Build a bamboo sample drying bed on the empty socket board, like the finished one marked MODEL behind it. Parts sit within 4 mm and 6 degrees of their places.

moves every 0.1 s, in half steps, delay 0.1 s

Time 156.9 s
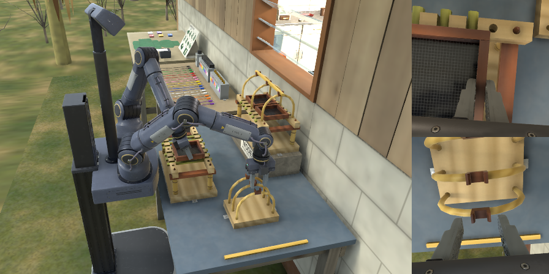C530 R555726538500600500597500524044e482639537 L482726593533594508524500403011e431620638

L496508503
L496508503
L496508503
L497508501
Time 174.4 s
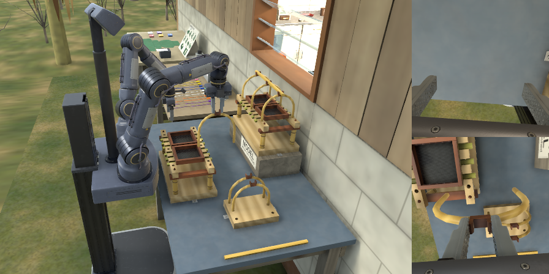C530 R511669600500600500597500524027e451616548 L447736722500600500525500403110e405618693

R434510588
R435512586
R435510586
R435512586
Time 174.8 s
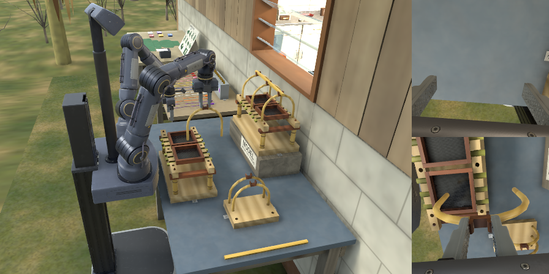C530 R497671619500600500597500524027e452616555 L447736722500600500525500403110e405618693

R435514586
R435516586
R435516586
R436518585
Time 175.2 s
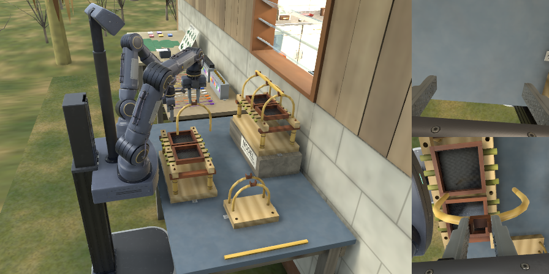C530 R484675638500600500597500524027e453616565 L447736722500600500525500403110e405618693

R436524585
R440532580
R445538574
R461542550
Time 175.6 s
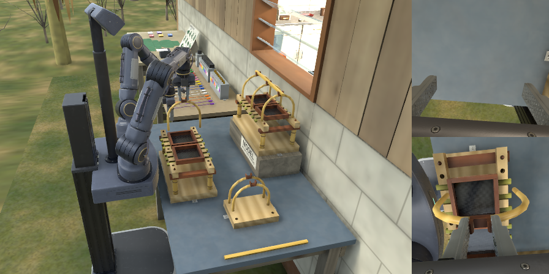C530 R470680656500600500597500524027e453618579 L447736722500600500525500403110e405618693

R478538523
R491522505
R496508498
hold
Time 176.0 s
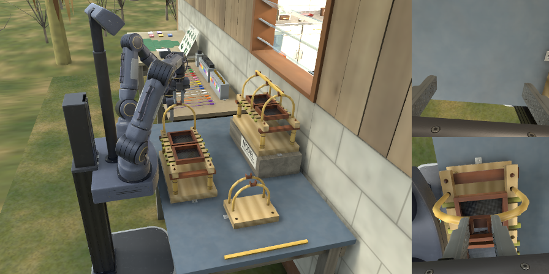C530 R465688663500600500597500524027e453620586 L447736722500600500525500403110e404618693

hold
R499498497
hold
R500498496 L500498496
R501498494 L499498493
hold
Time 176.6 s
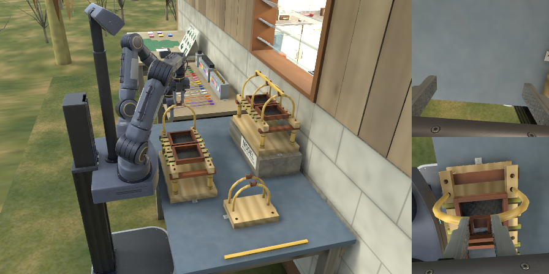C530 R465688663500600500597500524027e453620586 L447736722500600500525500403110e405618693

hold
hold
R496500498
R495504497
R495506497498500499500
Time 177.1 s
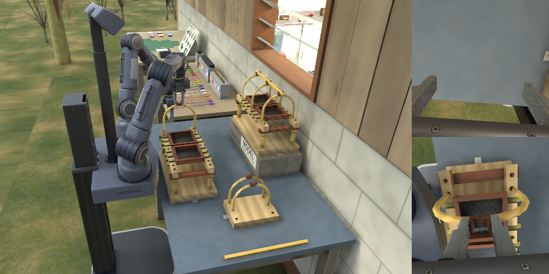C530 R465688663500600500597500524027e453620586 L447736721500600500525500403110e404618692

R497508496
R497510496
R497510496
R499508497
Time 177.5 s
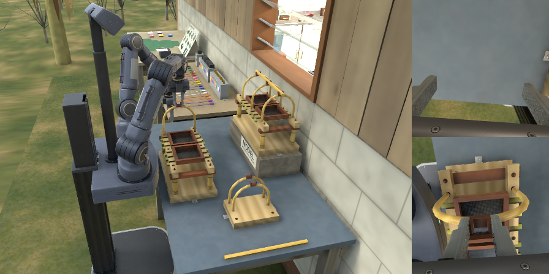C530 R464690663500600499597500524027e453620586 L447736721500600500525500403110e404618692

R499508497
R499510497
R499510497
R497510496
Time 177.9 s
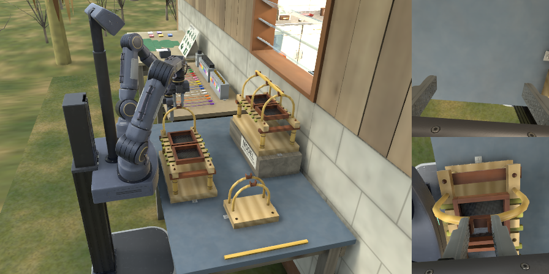C530 R465692663500600499597500524027e454621587 L447736721500600500525500403110e404618692

R497510496
R499508497
R499508497
R499510497
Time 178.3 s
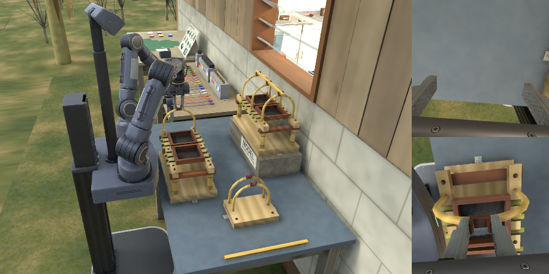C530 R465695663500600499597500524027e454621587 L447736721500600500525500403110e404618692

R497510496
R496510498
hold
hold
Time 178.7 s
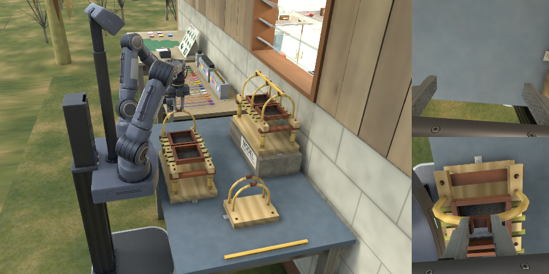C530 R465697663500600499597500524027e454621587 L447736721500600500525500403110e404618692

R499502497500500500513
hold
hold
hold
hold
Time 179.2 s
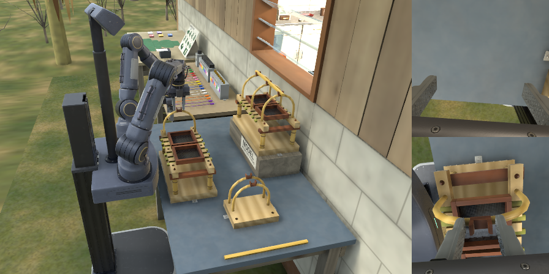C530 R465697663500600499597500524040e454621587 L447736721500600500525500403110e404618692

R499492497
R500474496
R506456487502500501504
R527462457
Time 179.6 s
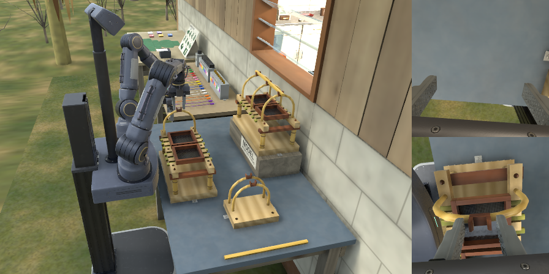C530 R465695663500600499597500524040e454621587 L447736721500600500525500403110e404618692

R552476427
R564496411
R567508410
R563516413 L498498499
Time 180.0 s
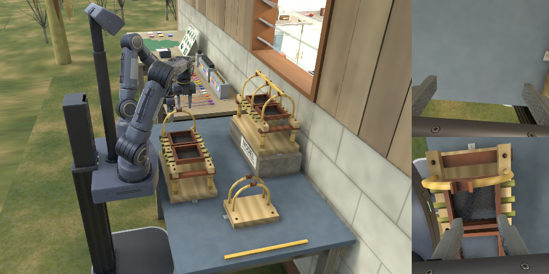C530 R474690650500600500597500524044e455618575 L447736721500600500525500403110e404618692

R566520412e498494448
R566522412e498496453
R563522413
R563524413
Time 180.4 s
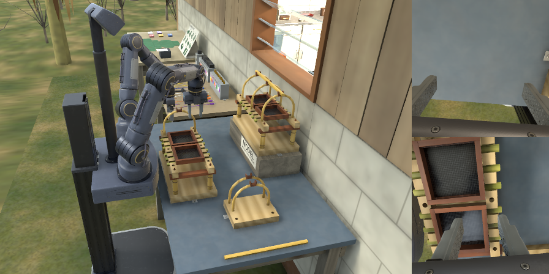C530 R489694632500600500597500524044e456617564 L447735721500600500525500403110e404618692

R563526413
R562526414
R562528414
R564528415
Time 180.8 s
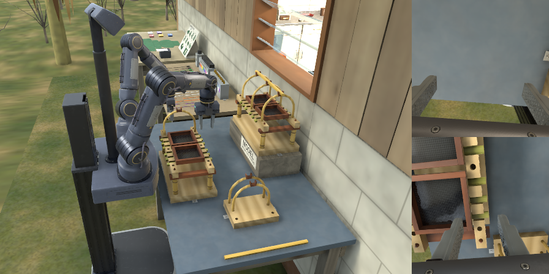C530 R503700614499600500597501524044e457618555 L447735721500600500525500403110e404618692

R565528414
R562528416
R562528414
R562528414
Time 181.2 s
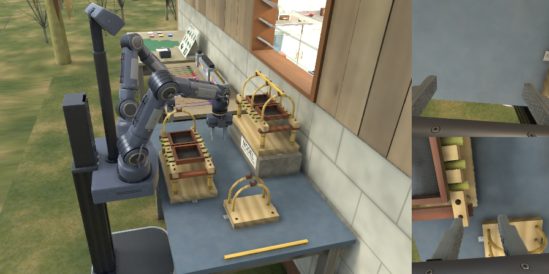C530 R517706596499600500597500524044e460620550 L447735721500600500525500403110e404618692

R562528416
R562530416
R562532414
R562532414
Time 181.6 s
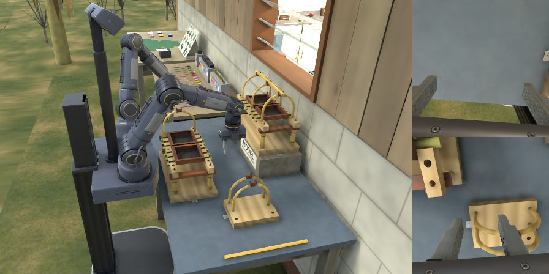C530 R531713579499600500597501524044e466624546 L447735721500600500525500403110e404618692

R562532416
R563536417
R558536424
R544534439501500498500
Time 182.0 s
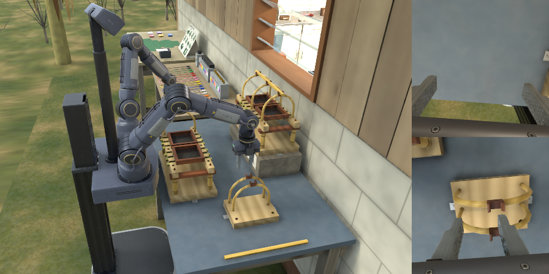C530 R544720561499600500597501524044e475631543 L447735721500600500525500403110e404618692

R527528462
R514516480
R503504493
hold
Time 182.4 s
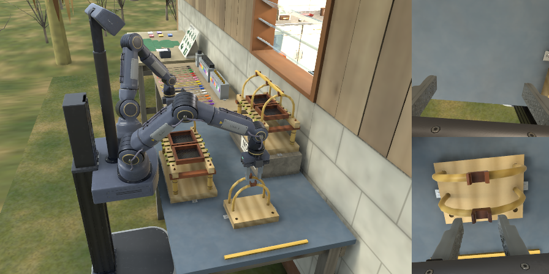C530 R552726551500600501597500524044e480637540 L447735721500600500525500403110e404618692

hold
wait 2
R496498503
hold
hold
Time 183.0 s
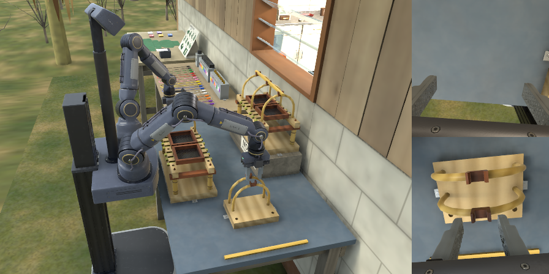C530 R552726552500600500597500524044e480637540 L447735721500600500525500403110e404618692

hold
R500512500
R502524501
R500530500499500502500
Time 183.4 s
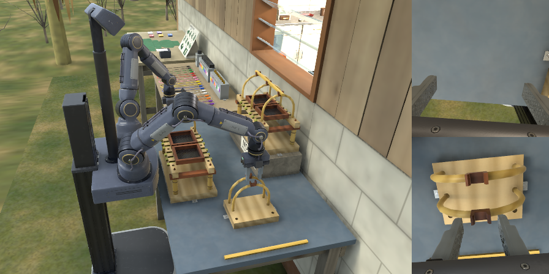C530 R552728552500600500597500524044e481637540 L447735721500600500525500403110e404618692

R498524499
R498514499
hold
hold
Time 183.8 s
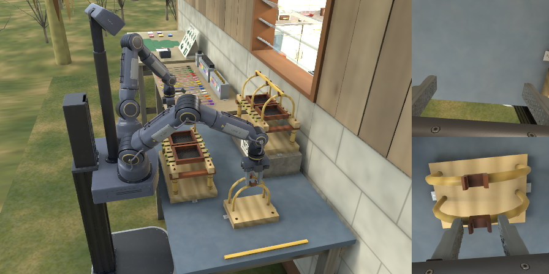C530 R552732552499600500597501524044e483639541 L447735721500600500525500403110e404618692

R497498501500500500460
R497498501500500500460
R498498499501500498460
hold
R498498499500500500471
hold
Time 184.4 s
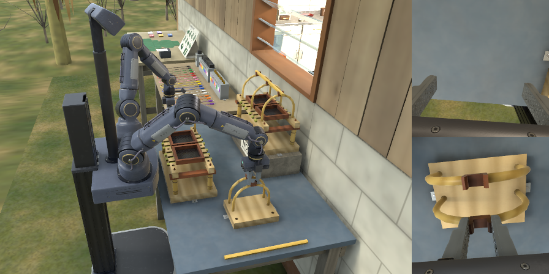C530 R552732552500600500597500524027e482639540 L447735721500600500525500403110e404618692

hold
hold
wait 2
R498480499
R498460499
